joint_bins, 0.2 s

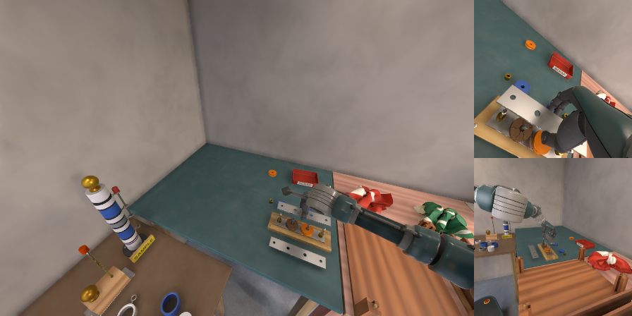R joints 59 64 -73 109 38 -72 77, 548 -287 895, 0 1 -100, 91 -42 -1, 36, tips 15 21 124, 24 71 125, 6 71 125, -10 41 57, -22 41 51. Torso joints 714. Base. Camera 141 -6 1453, 82 -1 -57, -2 -100 0

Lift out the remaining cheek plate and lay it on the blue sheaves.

134 111 132 94 134 135 109 55 128 128 128 128 128 128 128 128 128 127 129 127 128 128 128 128 128 128 128
